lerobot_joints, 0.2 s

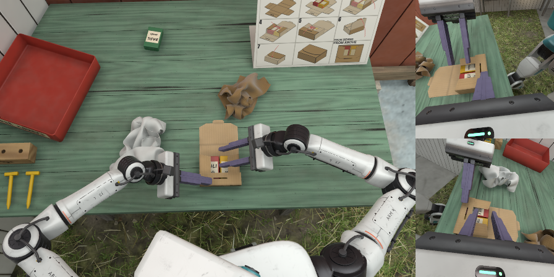R joints 50 62 -58 120 -91 53 -30, 435 -106 82, 22 67 -71, 97 -24 7, 40. L joints 77 40 -95 105 -61 44 -59, 380 -34 59, -18 -75 -63, -97 25 -1, 0. Torso joints 294. Base. Camera 121 32 1144, 34 -9 -94, -27 -96 0
{"right_j1.pos": 50.0, "right_j2.pos": 61.5, "right_j3.pos": -57.8, "right_j4.pos": 120.3, "right_j5.pos": -90.7, "right_j6.pos": 53.2, "right_j7.pos": -29.8, "right_grip.pos": 31, "left_j1.pos": 76.6, "left_j2.pos": 39.5, "left_j3.pos": -94.6, "left_j4.pos": 104.7, "left_j5.pos": -61.4, "left_j6.pos": 44.0, "left_j7.pos": -59.4, "left_grip.pos": 0, "t1.pos": 294.4, "forward.pos": 0.0, "left.pos": 0.0, "turn_left.pos": 0.0}

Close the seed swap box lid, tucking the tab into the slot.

{"right_j1.pos": 58.0, "right_j2.pos": 51.6, "right_j3.pos": -59.9, "right_j4.pos": 109.0, "right_j5.pos": -91.6, "right_j6.pos": 63.9, "right_j7.pos": -28.7, "right_grip.pos": 31, "left_j1.pos": 76.5, "left_j2.pos": 39.1, "left_j3.pos": -95.3, "left_j4.pos": 104.3, "left_j5.pos": -62.1, "left_j6.pos": 44.1, "left_j7.pos": -59.0, "left_grip.pos": 0, "t1.pos": 293.4, "forward.pos": -0.1, "left.pos": 0.0, "turn_left.pos": 0.0}
